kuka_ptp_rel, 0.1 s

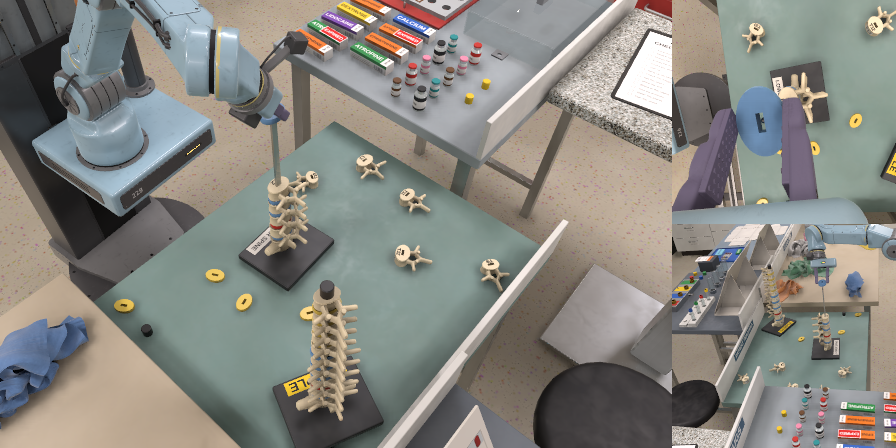R joints 0 29 -22 63 1 124 31, 600 1 371, 1 59 -81, 100 -1 0, 32. Torso joints 386. Base. Camera 1070 -514 967, -35 51 -78, 81 59 2

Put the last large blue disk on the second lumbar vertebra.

PTP_REL {A1 -0.14, A2 -0.03, A3 -0.11, A4 0.61, A5 0.37, A6 -0.67, A7 0.03}
GRIP(0.0)
